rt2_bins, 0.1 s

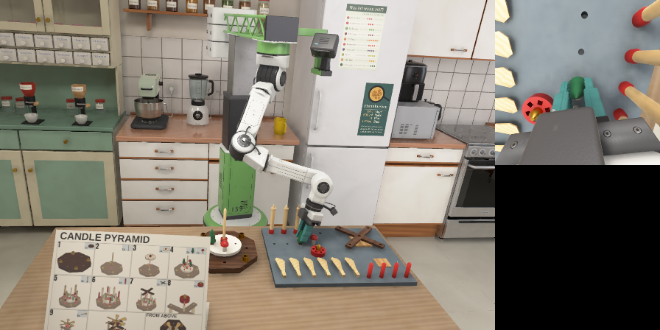R 758 15 49, 1 -26 -97, -100 -5 0, 23. Base. Camera 1909 -623 834, -88 30 -36, 30 95 6

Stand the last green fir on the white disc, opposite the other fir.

0 128 128 131 128 128 128 255 128 128 128
